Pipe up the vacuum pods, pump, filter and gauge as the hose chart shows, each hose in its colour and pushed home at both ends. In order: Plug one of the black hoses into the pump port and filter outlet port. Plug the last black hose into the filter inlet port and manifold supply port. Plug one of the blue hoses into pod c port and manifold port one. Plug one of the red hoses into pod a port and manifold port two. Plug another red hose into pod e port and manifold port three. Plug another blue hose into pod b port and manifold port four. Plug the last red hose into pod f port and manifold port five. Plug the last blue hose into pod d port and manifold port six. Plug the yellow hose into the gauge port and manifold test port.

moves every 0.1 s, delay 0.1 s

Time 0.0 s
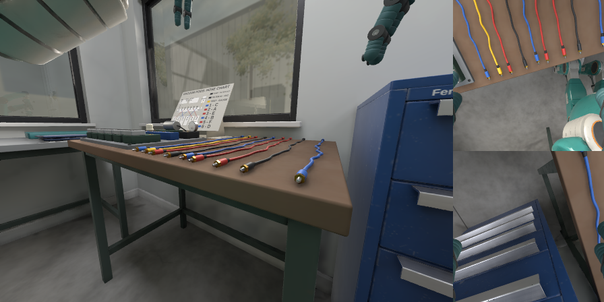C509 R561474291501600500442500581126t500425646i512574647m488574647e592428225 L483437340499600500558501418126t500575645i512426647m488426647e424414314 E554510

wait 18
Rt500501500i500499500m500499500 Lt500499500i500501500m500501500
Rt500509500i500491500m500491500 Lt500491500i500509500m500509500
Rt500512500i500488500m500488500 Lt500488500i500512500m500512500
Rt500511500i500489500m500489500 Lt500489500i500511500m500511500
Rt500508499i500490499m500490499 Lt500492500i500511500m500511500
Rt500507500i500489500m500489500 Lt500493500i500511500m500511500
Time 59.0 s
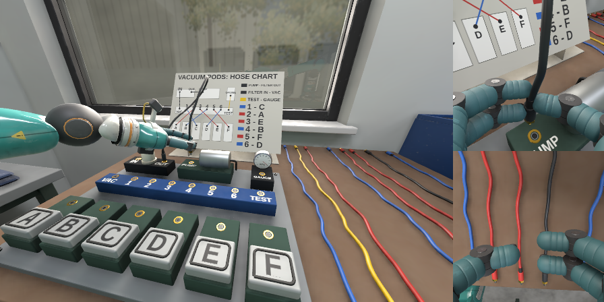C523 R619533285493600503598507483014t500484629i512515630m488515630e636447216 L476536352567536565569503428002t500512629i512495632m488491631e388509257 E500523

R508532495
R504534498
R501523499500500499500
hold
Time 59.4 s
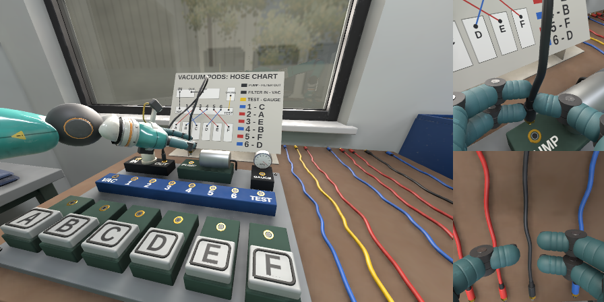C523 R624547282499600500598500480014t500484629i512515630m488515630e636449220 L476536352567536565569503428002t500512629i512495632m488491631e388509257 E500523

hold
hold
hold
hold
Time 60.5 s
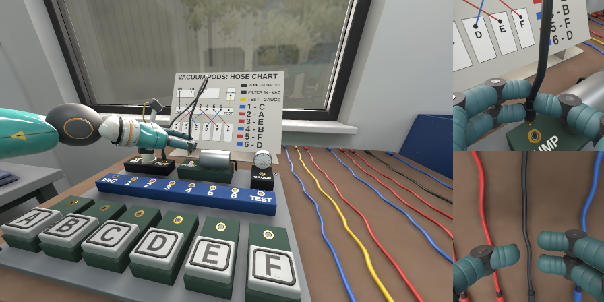C523 R624548282500600500598500480014t500484629i512515630m488515630e636450221 L476536352567536565569503428002t500512629i512495632m488491631e388509257 E500523

L501511494498501504500
L501510496
L501508498499500501500
L500507500
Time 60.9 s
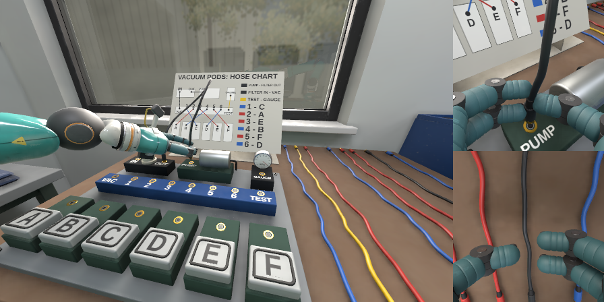C523 R624548282500600500598500480014t500484629i512515630m488515630e636450221 L477540350566540564568504427002t500512629i512495632m488491631e388510257 E500523

L500507500
L500505500
Lt500491495i500509494
Lt500490494m500509495
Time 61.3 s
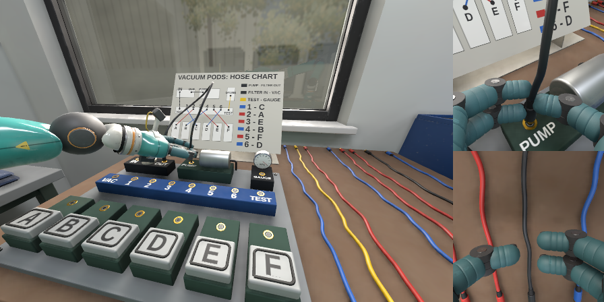C523 R624548282500600500598500480014t500484629i512515630m488515630e636450221 L477542350566540564568504427002t500512629i512495632m488491631e389511257 E500523

Lt500489494i500510493m500510495
Lt500488493
hold
Li500511493
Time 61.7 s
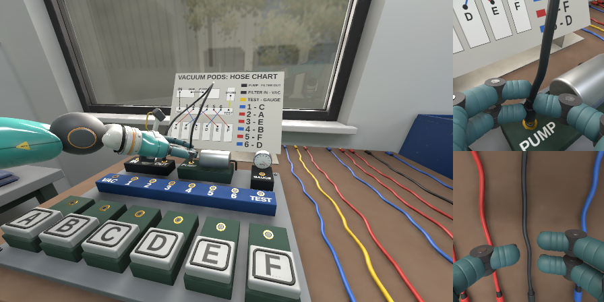C523 R624548282500600500598500480014t500484629i512515630m488515630e636450221 L477542350566540564568504427002t500512629i512495632m488491631e389511257 E500523

Lt500487492i500512492m500511494
L499506499501500499500t500486491i500513491m500512493
L498509499502500499500
L498512499502501499500
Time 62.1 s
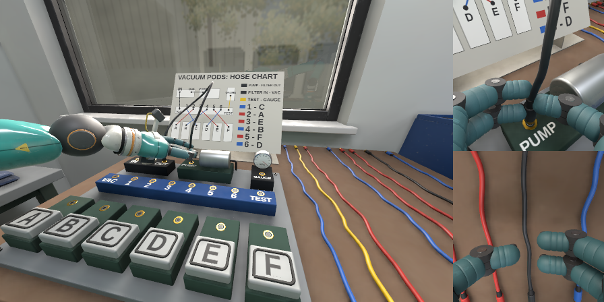C523 R624548282500600500598500480014t500484629i512515630m488515630e636450221 L476542350566538564568505427002t500512629i512495632m488491631e389511256 E500523

L498515499
L498517499499500501500
L499519499
L498518499
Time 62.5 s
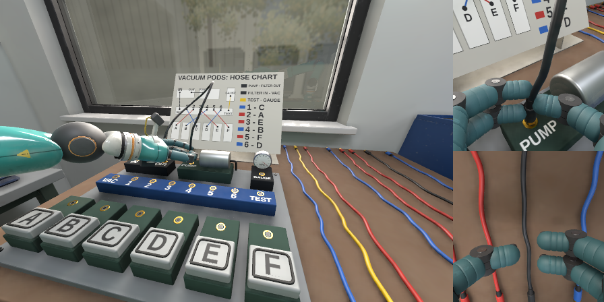C523 R624549282500600500598500480014t500484629i512515630m488515630e636450221 L476544350567536565568505426002t500512629i512495632m488491631e389511256 E500523

L498514499
L498510499
L498507499
hold
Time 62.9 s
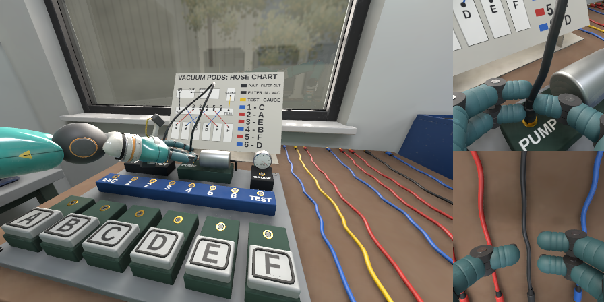C523 R624549282500600500598500480014t500484629i512515630m488515630e636450222 L477544350567536564568505426002t500512629i512495632m488491631e389512256 E500523

hold
hold
hold
hold
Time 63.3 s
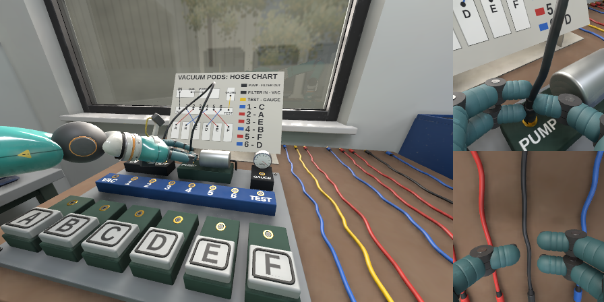C523 R624548282500600500598500480014t500484629i512515630m488515630e636450221 L477544350567537564568505426002t500512629i512495632m488491631e389512256 E500523

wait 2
L499503500
L500500500500500500500
L500500500
hold
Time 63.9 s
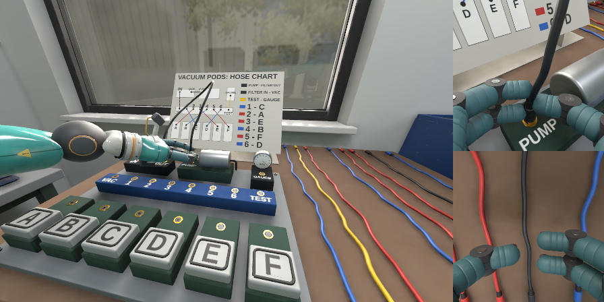C523 R624548282500600500598500480014t500484629i512515630m488515630e636450221 L477543350567537564568505426002t500512629i512495632m488491631e389512256 E500523

Lt500491494i500506494m500507495
L500500500t500501499i500495498m500498499
Lt500508501i500487499m500491500
Lt500509501i500486499m500490500
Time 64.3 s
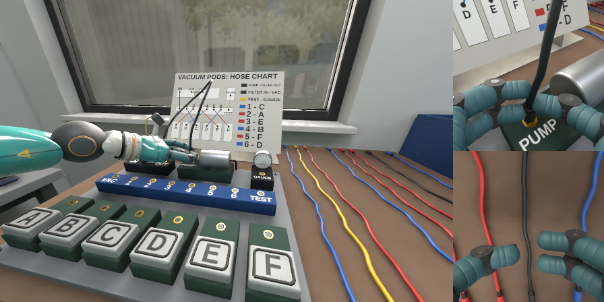C523 R624548282500600500598500480014t500484629i512515630m488515630e636449221 L477543350567537564568505426003t500512629i512494631m488490630e389512256 E500523

Lt500509502i500489500m500491501
Lt500503500i500495500m500496500
Li500499500
hold
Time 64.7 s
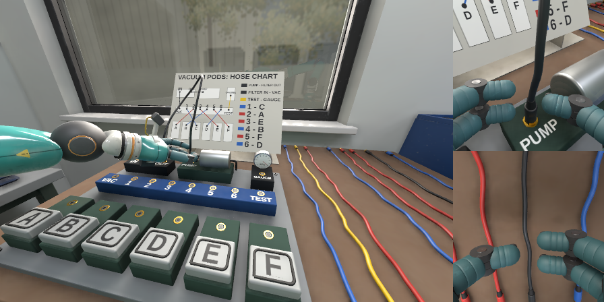C523 R624548282500600500598500480014t500484629i512515630m488515630e636450221 L477543350567537564568505426023t500520630i512481630m488481631e389512256 E500523

hold
hold
Lt500501501
hold
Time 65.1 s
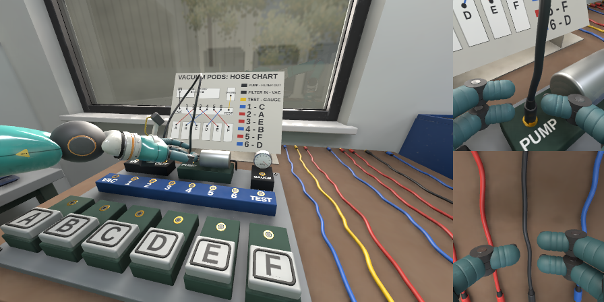C523 R624548282500600500598500480014t500484629i512515630m488515630e636450221 L477543350567537564567505426022t500519629i512481630m488481630e389511256 E500523

hold
hold
hold
R499512500 L491500491
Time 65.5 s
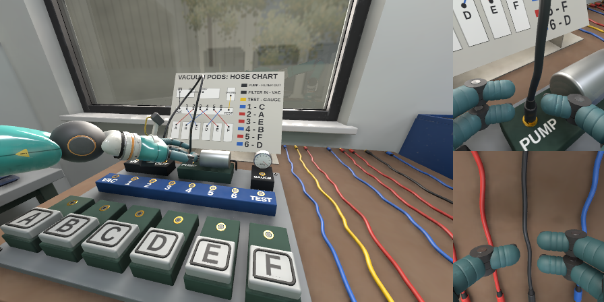C523 R624548282500600500598500480014t500484629i512515630m488515630e636450221 L477543350567537564567505426022t500519629i512481630m488481630e389511256 E500523

R498524500 L481498481t500502501
R497527499 L475494477t500501500
R498522500500501500500 L476489477t500499500
R499518500 L477483478499500501500
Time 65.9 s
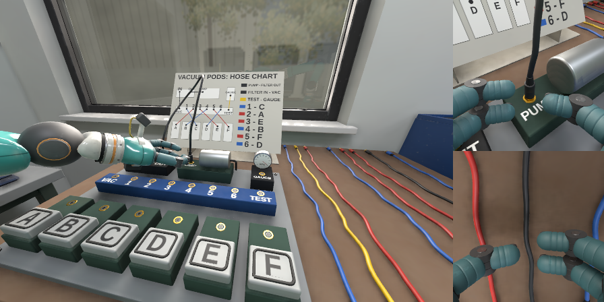C523 R623556282500600500598500480014t500484629i512515630m488515630e636452225 L470542343567537564568505427023t500521630i512481630m488481630e382510250 E500523

R500515500 L480477480498501502500t500499500
R500510500 L485468485496501504500
R500507499t500505500i500496500m500496500 L490460489494500505500
L496454494493500507500
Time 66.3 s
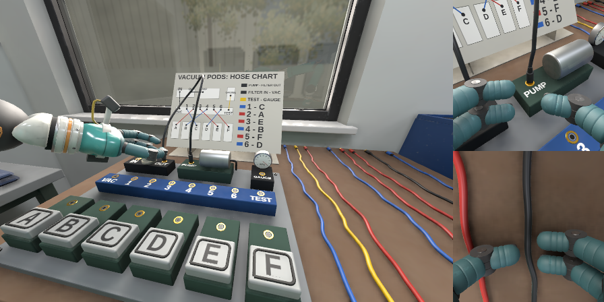C523 R623562282500600500598500479014t500484629i512515630m488515630e635454229 L461532335566541563567505426022t500520630i512481630m488481630e372500243 E500523

Rt500505501i500496501m500496501 L501451499491500509500
Rt500503501i500496501m500496501 L504447503491501509500
Rt500502501i500496501m500496501 L505447505492501508500
Rt500502501i500496501m500496501 L507448507493500506500
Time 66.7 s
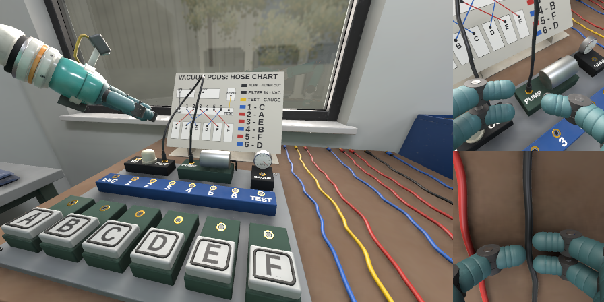C523 R623562282500600500598500479004t500490629i512511630m488511630e635454229 L460512334560555558567505426022t500520630i512481630m488481630e371484248 E500523

R500504500t500503500i500496500m500495500 L509449508495500504500
Rt500504500i500495500m500495500 L512449509497500503500e515474522
Rt500499500m500495500 L512451511
Ri500495500m500499500 L513451512
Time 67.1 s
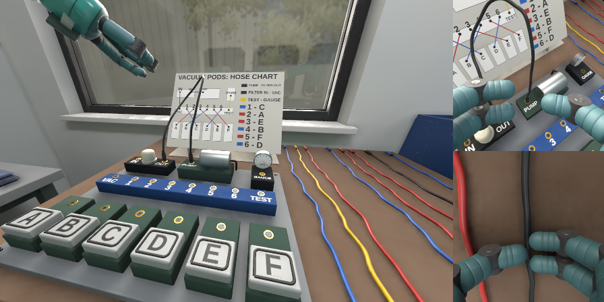C523 R623562282500600500598500479001t500490629i512509631m488508631e636454229 L463490337556564553566504425022t500520630i512481630m488481630e377473258 E500523

Ri500495500 L513454511
Ri500495500 L508471507
Ri500495500 L502490503500500500500
Rt500501500i500499500m500499500
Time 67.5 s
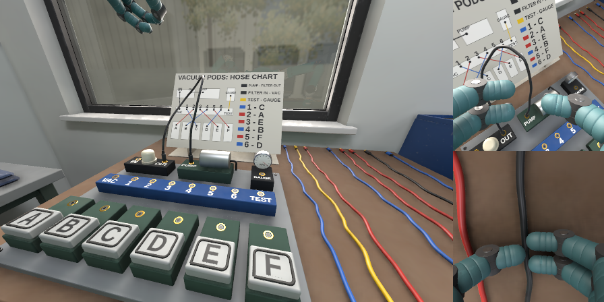C523 R623562282500600500598500479001t500488629i512506630m488507631e635454229 L468472341555564553566504425022t500520630i512481630m488481630e383465266 E500523

Rt500504499i500498499m500497499
Rt500506497i500496498m500495498 L501500501
Ri500495497m500494497
Rt500506497
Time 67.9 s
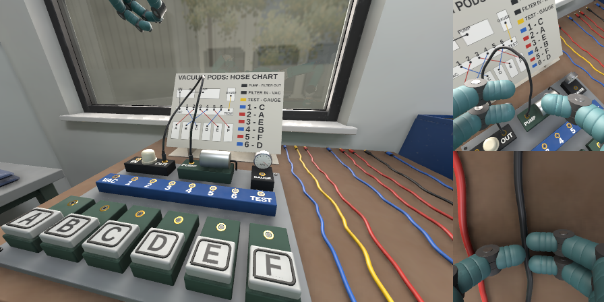C523 R623562282500600500598500479001t500489629i512506630m488507630e635454229 L468472341555564553566504425022t500520630i512481630m488481630e384465266 E500523

Ri500495498 L501501502
hold
L501500501
hold
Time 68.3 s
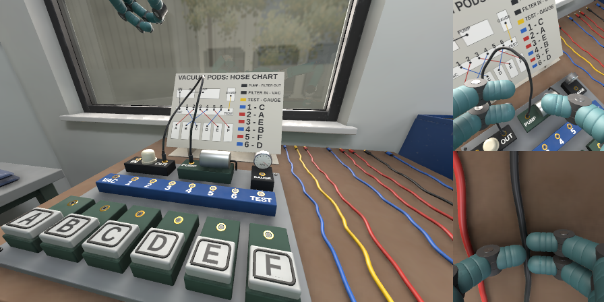C523 R623562282500600500598500479000t500489628i512506630m488506630e635454229 L468472342555564553566504425022t500520630i512481630m488481630e384465266 E500523

hold
R499488501 L524500499500501498500t500502500i500499500m500499500
R498473503500499500500 L546500498500502497500
R497466508501497500500t500506497 L556500497501502497500
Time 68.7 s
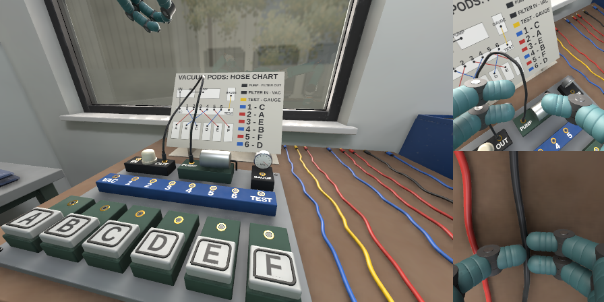C523 R623559282500600500598500479000t500489629i512507631m488506630e636453228 L475472341557563552566503425023t500521630i512480630m488480630e386465268 E500523

R493467513502495500500i500494497 L556500497501502496500
R488469520502492500500 L554501497501502496500
R484471527503489499500 L553502497500502496500
R481472533504487499500 L553503495500503495500
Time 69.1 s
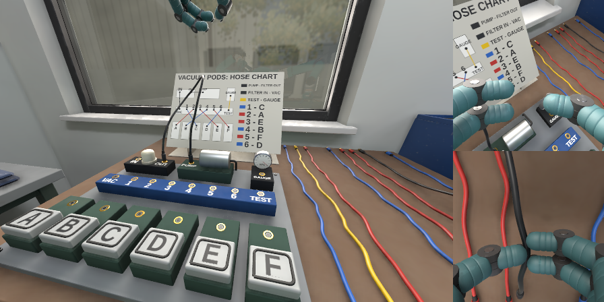C523 R619545289501600503599500488000t500490629i512506631m488506630e636450225 L499472340562560551563501423025t500522630i512480631m488480630e399466278 E500523

R479473537504485499500 L553504492499504494500
R477473540505484499500e491494525 L552505489499505492500
R477474540505484500500e489492526 L550507486498505491500
R477473540506484500500 L549509483497506490500
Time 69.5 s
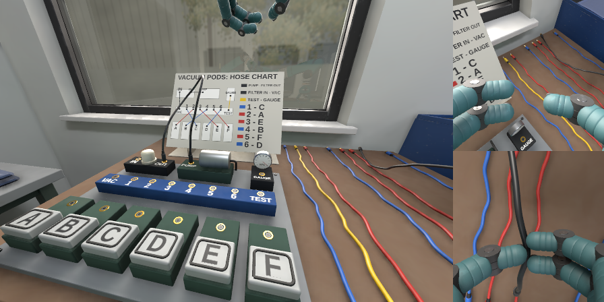C523 R609533306501599511599498511000t500490629i512506631m488506630e633448233 L522473335571554546558493419025t500522630i512480631m488480630e413469284 E500523

R477474539506484499500 L549510482497506489500
R478473538506485499500 L548511482497507489500
R478474535507486500500 L546515483496507489500
R479474530509489502500 L541520485497505490500
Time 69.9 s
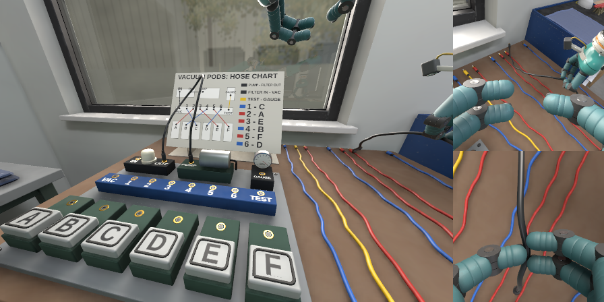C523 R600521322499598519594495533000t500490629i512506631m488506630e628446243 L543477327582544535547480414025t500522630i512480631m488480630e425476288 E500523

R481476524510493503500 L535526489498504492500
R483477517512496504500 L527534493498503495500
R483477512514499506500 L521542496499502497500
R485478507516502508500 L515549500
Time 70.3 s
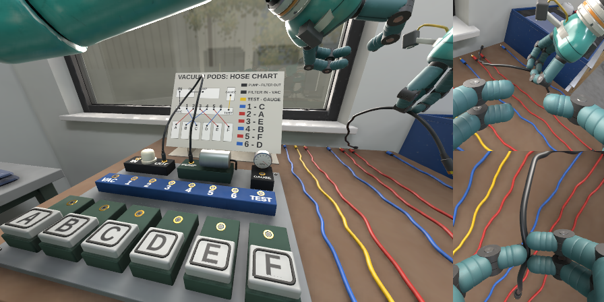C523 R591510332492594534591493541000t500490629i512507631m488506630e626444246 L557489322588537529540473413025t500522630i512480631m488480630e435488287 E500523

R486478505516503508500 L510549502
R486479504516503509500t500506497 L505532501
R485479504517503509500 L501510500
R485479504517504509500
